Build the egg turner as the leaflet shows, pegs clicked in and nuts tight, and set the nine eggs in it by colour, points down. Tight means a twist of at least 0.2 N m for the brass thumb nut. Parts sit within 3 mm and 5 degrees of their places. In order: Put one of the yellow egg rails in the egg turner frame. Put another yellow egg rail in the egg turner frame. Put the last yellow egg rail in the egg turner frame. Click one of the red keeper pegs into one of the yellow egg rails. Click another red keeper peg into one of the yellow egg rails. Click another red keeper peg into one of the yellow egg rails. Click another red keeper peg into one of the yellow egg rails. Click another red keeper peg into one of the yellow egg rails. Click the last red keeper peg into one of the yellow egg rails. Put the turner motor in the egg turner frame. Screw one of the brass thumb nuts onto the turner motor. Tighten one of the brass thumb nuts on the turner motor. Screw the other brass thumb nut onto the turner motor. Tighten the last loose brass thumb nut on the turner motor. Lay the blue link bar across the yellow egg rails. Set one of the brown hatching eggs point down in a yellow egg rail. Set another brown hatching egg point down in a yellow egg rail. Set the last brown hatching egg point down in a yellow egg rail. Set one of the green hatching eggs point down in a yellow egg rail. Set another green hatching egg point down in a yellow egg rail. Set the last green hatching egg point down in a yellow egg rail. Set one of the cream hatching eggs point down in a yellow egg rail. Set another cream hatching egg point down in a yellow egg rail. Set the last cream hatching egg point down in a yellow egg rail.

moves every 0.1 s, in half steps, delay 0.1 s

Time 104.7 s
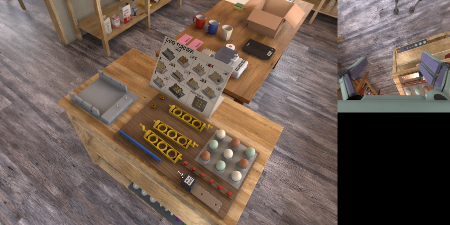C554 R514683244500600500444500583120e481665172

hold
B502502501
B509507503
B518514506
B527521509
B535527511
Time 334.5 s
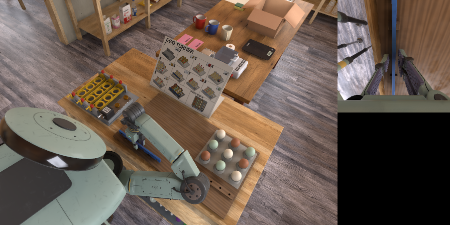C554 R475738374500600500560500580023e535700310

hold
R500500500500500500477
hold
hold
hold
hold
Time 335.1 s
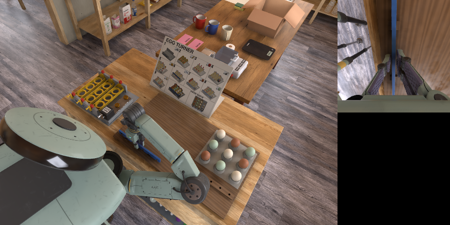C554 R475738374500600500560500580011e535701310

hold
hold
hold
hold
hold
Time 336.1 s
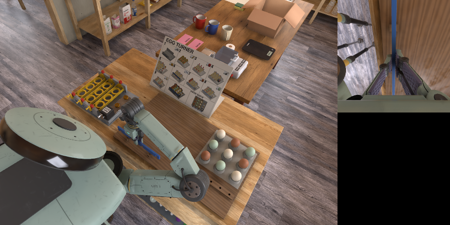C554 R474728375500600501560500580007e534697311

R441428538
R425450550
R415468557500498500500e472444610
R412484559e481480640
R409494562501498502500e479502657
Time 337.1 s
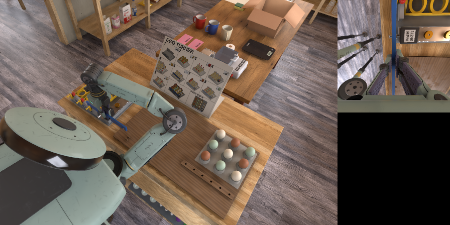C554 R434713402500600499558500581007e516679369

R409502562503498500500e421510595
R410502561e420500573
R412502559e417512573
R417506556e421516568
R426512552
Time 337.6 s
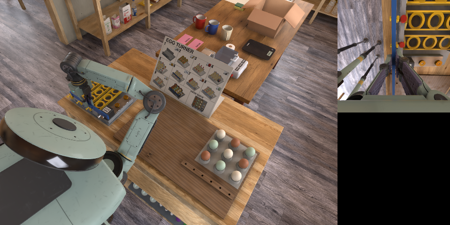C554 R410713417500600500558500582007e495680392

R449518535
R474524519
R491520509
hold
R500500500
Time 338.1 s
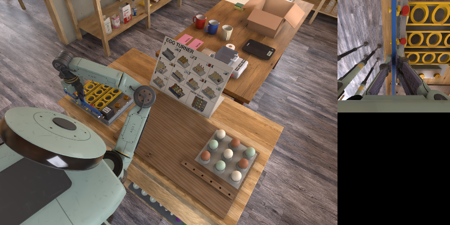C554 R401718424500600500558500582007e484682400

hold
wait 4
R503502500500498500500
R503506500
R501510502
R500510500
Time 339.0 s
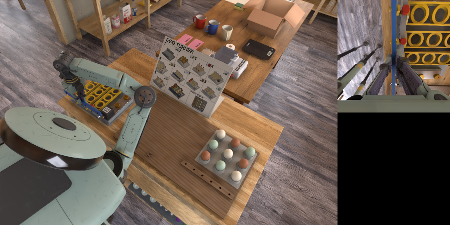C554 R401718424500600500557500582007e485683400

R500510500
R500510500
R500510500
R500510500
R500512500
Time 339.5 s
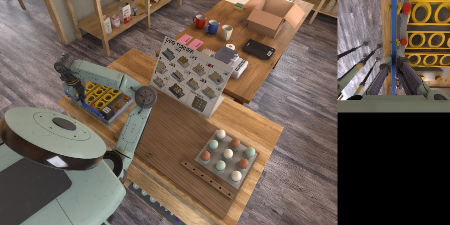C554 R401721424500600500557500582007e485684401

R500512500
R500512500
R498510501
R498510501
R497510502
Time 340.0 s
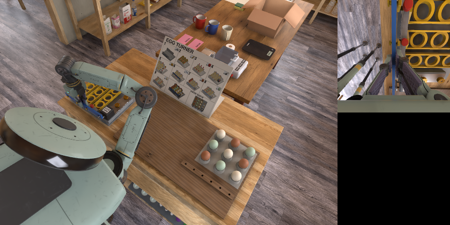C554 R402724423501600500557500582007e486685401

R497512502
R497512502
R498496501
hold
hold
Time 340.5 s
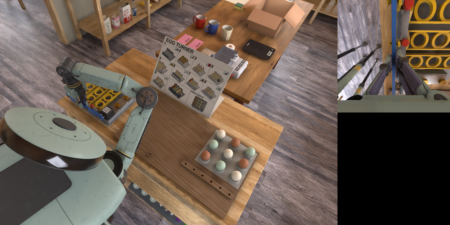C554 R402725424500600500557500582007e486686401

hold
hold
hold
hold
R497502502
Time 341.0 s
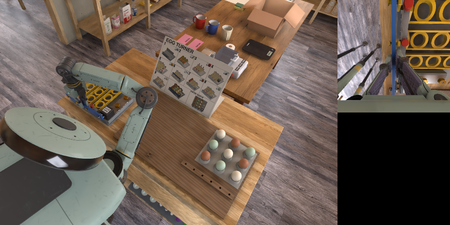C554 R402725424500600500557500582007e486686401

R497504502
R497506502
R497506502
R497508502
R497508502
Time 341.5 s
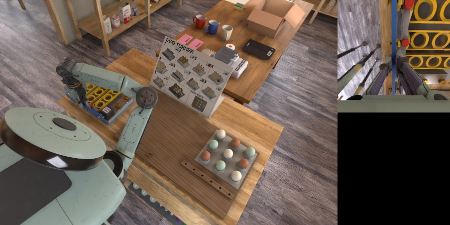C554 R402726424500600500557500582007e486686401

R497508502
R498500501
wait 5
R497502502500500500514
R497502502500500500508
hold
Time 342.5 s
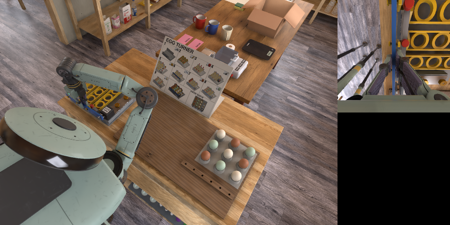C554 R401726424500600500557500582011e486686401

hold
R500496500
R500470500
R503442498
R535436484500502500500
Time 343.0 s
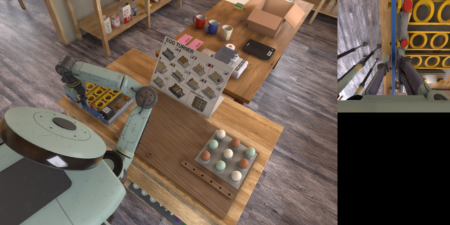C554 R401722424500600500557500582016e486685401

R574452468500506500540
R599474460498514501540
R606488455498522501540
R610496454499530498538
R612500453499536498500e589516422
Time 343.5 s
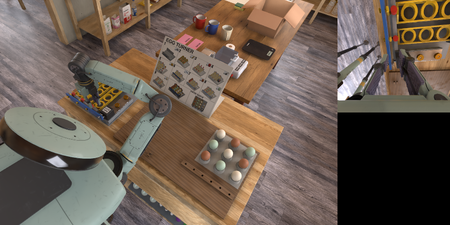C554 R422713415499600501566500575031e501682389

R610502454499540498500e584520419
R610502454497540500500
R612500453497540500500
R609500452497538500500
R610502454499538498500e554508374
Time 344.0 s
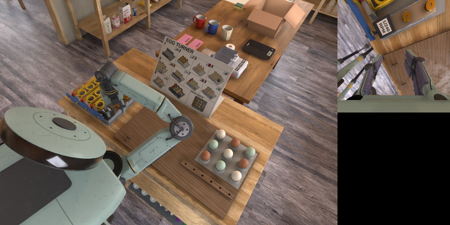C554 R450713403499600501588501548057e523687367

R610502454499538498500e541500363
R609500452499540498500e526492352
R607500454497538500500e514500363
R609500455499538498500e501496363
R610500454499538498500e493502372
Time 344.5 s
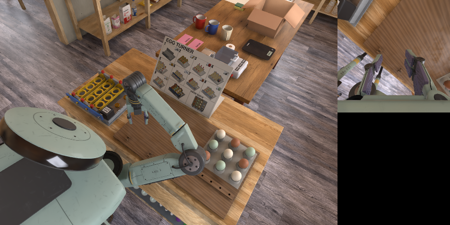C554 R479713391499600500599501515057e533689332

R607500454499538498500e477492378
R610502454499540498500e475500392
R609500455499540498500e472498404
R609500455499538498500e465492414
R609500455499538498500e468496429
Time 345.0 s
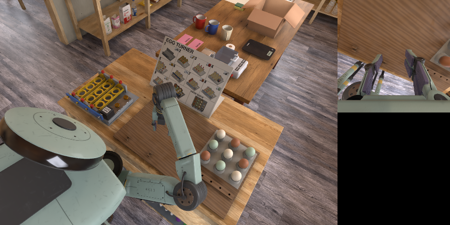C554 R507713379499600500598501480057e528690302

R609500455500538497500e477504445
R610500454500538497500e468488449
R610502454499538498500e466482458
R607506456499534498500e480496473
R608512458499528498500
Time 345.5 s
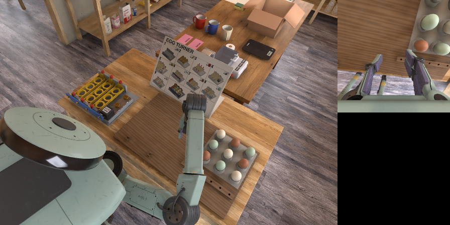C554 R535713367499600500586501449057e520687286

R598526461500520497500
R584540466500512497500
R553548481
R527546493
R507530500
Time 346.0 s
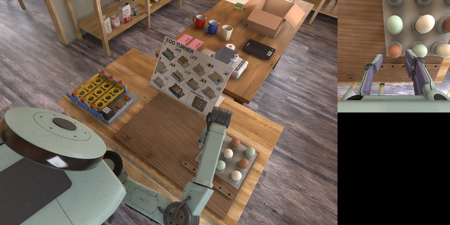C554 R555722359499600500579501438057e520693283

hold
hold
hold
hold
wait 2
R500522500e492494493
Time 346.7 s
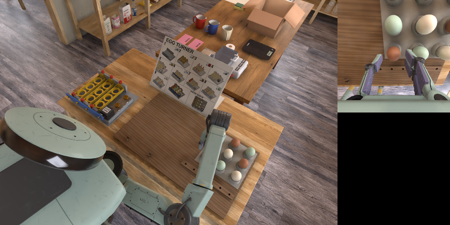C554 R556724359500600500579500438057e521695282

R500544500e486488488
R499548498
R497536500
R499520498
R500508500
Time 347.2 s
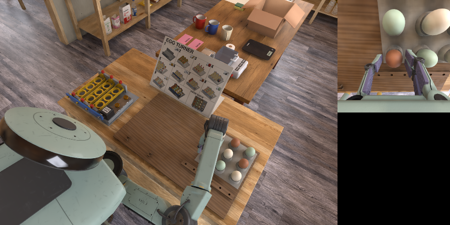C554 R555734359500600500579500438057e519695279

hold
R500500500500500500481
hold
hold
hold
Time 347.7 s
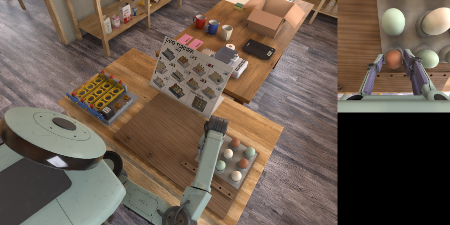C554 R555734359500600500579500438046e519695279

hold
hold
hold
R500500500500500500497
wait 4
R500478500
R498454501
R487426512
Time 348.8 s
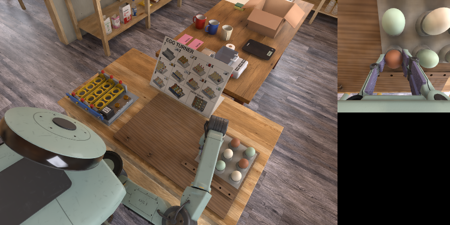C554 R555733359500600500579500438041e519695279

R472412526e502464530
R449422542e504464536
R428444558e514476542
R416466569e513478545
R414482573500498500500
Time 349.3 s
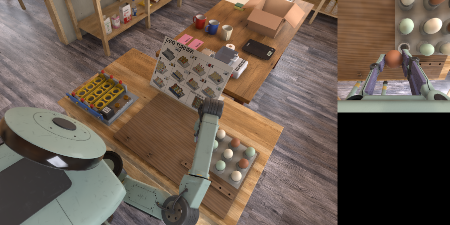C554 R545714367500600500579500438041e520686287

R410494573
R410498573
R412500572e517484560
R412500572501498502500e525496571
R410502573e530506582
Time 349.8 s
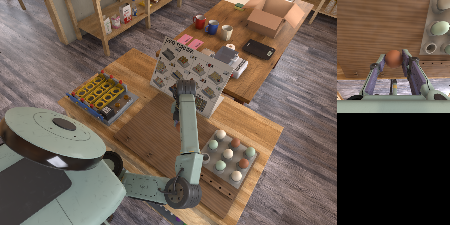C554 R523712386501600500579499439041e522679300

R410502573e523502589
R410500573e521502596
R410500573e513500602
R411500575501498502500e508504608
R413500574e499504607
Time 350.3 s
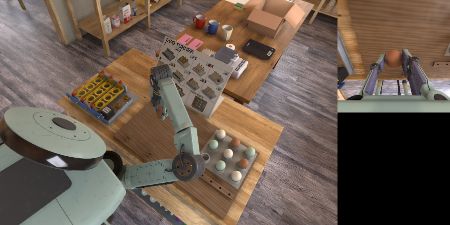C554 R499712405500600500580500440041e527679324

R410500573e492506615
R412500572e483504612
R410500573501498502500e472500607
R410500573e466508612
R413500571e460506604
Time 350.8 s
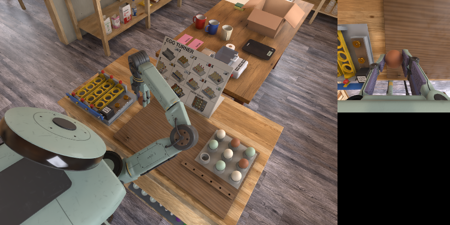C554 R476712424500600500581500441041e524680353

R412500572e448496595
R412500572502498499500e439490587
R413500571e437510593
R414500573e433516591
R413500574
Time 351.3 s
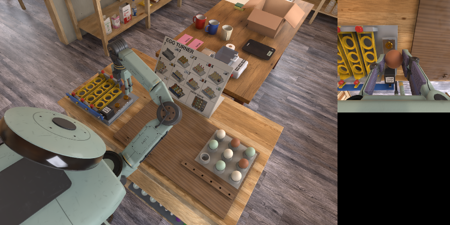C554 R453712443500600499581499442041e509680379

R412500572
R410500573503498500500
R413502574
R414502575
R413510574
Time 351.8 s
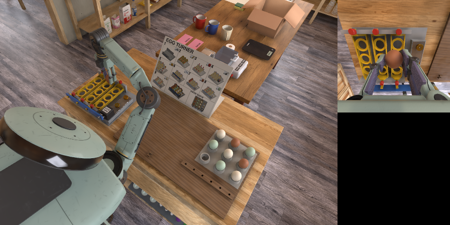C554 R430712461500600499582499442041e486681398

R418520570
R429538562
R443552551
R468554531
R491544514
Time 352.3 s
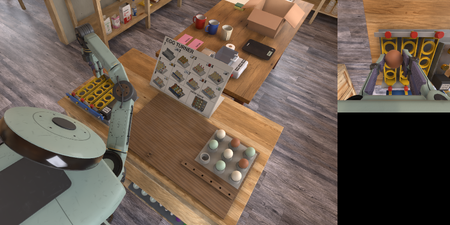C554 R409719478500600499582499442041e460687410

R504526505
R504510502
hold
hold
hold
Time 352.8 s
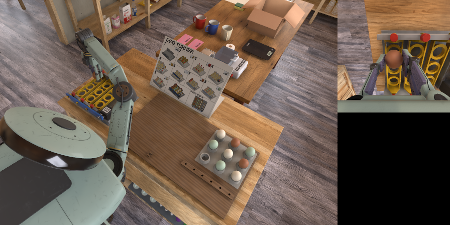C554 R408726479500600500582500442041e461690411

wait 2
R500516500
R500532500
R503536500
R503524500
R500512500
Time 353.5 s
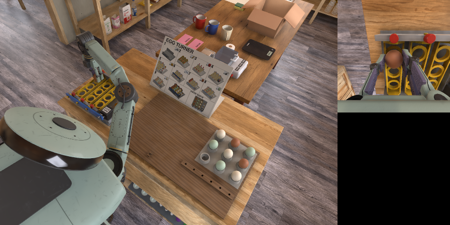C554 R408731479500600500582500442041e463692411

R499506498
hold
R500502500500498500509
hold
hold
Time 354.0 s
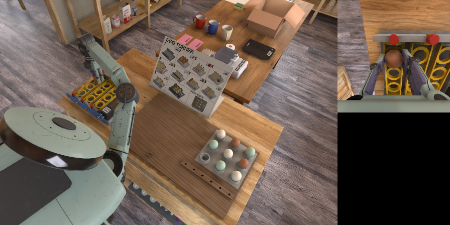C554 R408732479500600500582500443041e464692411

hold
hold
hold
R500472500
R505444496
R527428483
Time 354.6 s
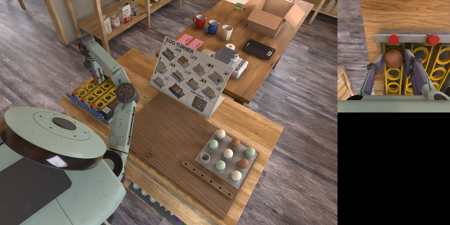C554 R408731479500600500582500443050e463692411

R555434470500502500507
R583450457
R595472447
R605488443
R605496443e605498450
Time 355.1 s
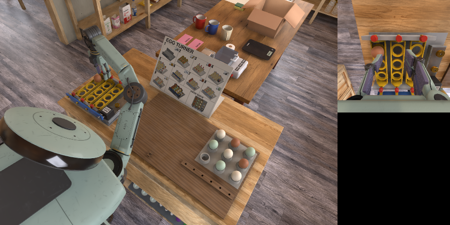C554 R423717471500600501582501442057e477684404

R605498443
R605500443
R603500444497502500500
R605502443
R605502443
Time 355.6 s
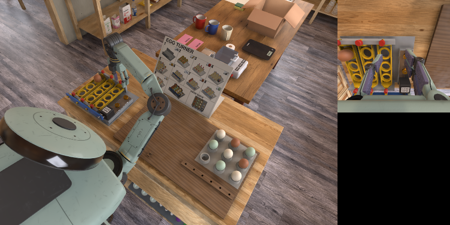C554 R449716457500600501582501442057e503683389

R602502443
R602500443
R603500444e557520429
R605500443497502500500e554524425
R601502446
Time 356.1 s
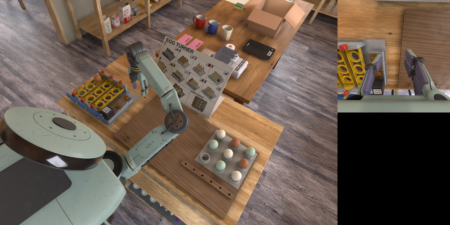C554 R476716442500600501581501442057e521686369

R600500444
R605502443
R601500446500502500500e527506418
R601500446e517494415
R600500444e514498421
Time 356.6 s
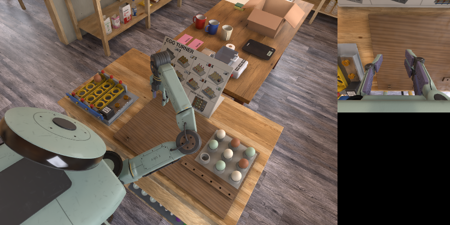C554 R503716427500600501581501441057e531690349

R602500443e512506432
R601500446e502492429
R600500444e499490434
R602500443499502498500
R601500446
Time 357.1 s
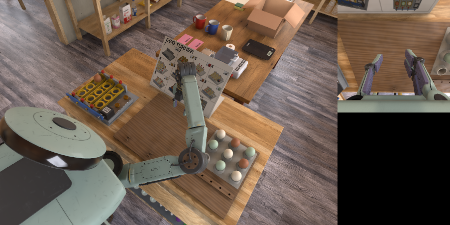C554 R529716413500600501580501440057e533690329

R603502444e496498458
R600500444e489486458
R600498444499502498500
R601500446
R601502446
